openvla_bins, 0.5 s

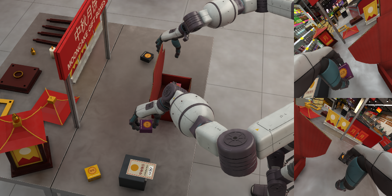R 118 -249 2057, 0 68 73, -91 -30 28, 75, tips 22 10 153, 30 106 154, 5 105 155. L -4 122 1709, -2 68 73, 100 1 1, 53, tips 21 -22 153, 30 -96 155, 6 -96 154. Base. Camera 2246, 0 -68 -74

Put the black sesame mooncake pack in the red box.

54 111 170 128 139 141 161 128 128 128 128 128 128 128 128 128 200 87 147 128 142 144 83 128 128 128 128 128 128 128 128 128 128 128 128
